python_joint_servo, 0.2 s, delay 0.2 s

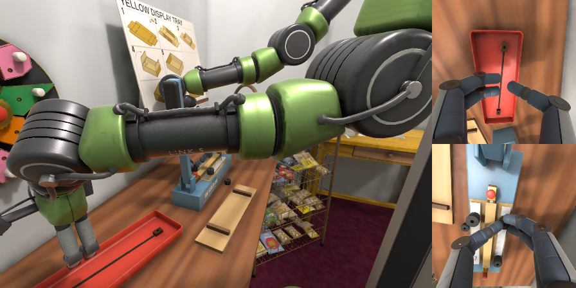R joints -26 35 41 8 -112 14, 540 17 89, 7 0 -100, 97 23 7, 4, tips 0 -11 142, 12 7 144, -12 13 145. L joints 25 15 70 36 -57 121, 588 390 78, 7 -2 -100, 93 -35 7, 9, tips 0 14 129, 12 -13 131, -12 -13 131. Torso joints 826. Base. Camera 275 569 382, 31 -88 -35, -94 -34 2
right.servo_j([-0.458, 0.615, 0.717, 0.131, -1.951, 0.237])
right.gripper.move(0.004)
right.move_thumb(0.000, -0.011, 0.142)
right.move_index(0.012, 0.007, 0.144)
right.move_middle(-0.012, 0.013, 0.145)
left.servo_j([0.435, 0.257, 1.224, 0.636, -0.989, 2.120])
left.gripper.move(0.009)
left.move_thumb(0.000, 0.014, 0.129)
left.move_index(0.012, -0.013, 0.131)
left.move_middle(-0.012, -0.013, 0.131)
torso.move(0.826)
base.move(0.000, 0.000, 0.000)

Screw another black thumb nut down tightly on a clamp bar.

right.servo_j([-0.468, 0.632, 0.683, 0.049, -1.957, 0.102])
right.gripper.move(0.001)
right.move_thumb(0.000, 0.009, 0.132)
right.move_index(0.012, -0.007, 0.137)
right.move_middle(-0.012, -0.006, 0.137)
left.servo_j([0.433, 0.257, 1.225, 0.634, -0.989, 2.123])
left.move_index(0.012, -0.012, 0.130)
left.move_middle(-0.012, -0.012, 0.130)
base.move(0.000, 0.000, -0.001)
